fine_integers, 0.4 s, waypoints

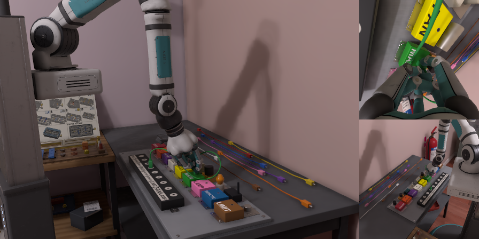R 397 -266 62, 41 -4 -91, 70 -63 34, 13, tips 0 12 130, 16 -4 146, -13 -18 87, -7 6 144, 13 9 112. Base. Camera -225 -1129 445, 54 82 -19, 83 -56 -4
39734,-26648,6197,26066,12195,5301,1317,0,1174,12965,1578,-395,14650,-1320,-1838,8660,-708,615,14384,1335,872,11200,0,0,0

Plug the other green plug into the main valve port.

39807,-26729,6065,26395,12323,4713,1472,0,1785,12322,304,-129,13970,-1265,-1670,9273,491,-294,13442,1949,639,10255,-2,-39,0
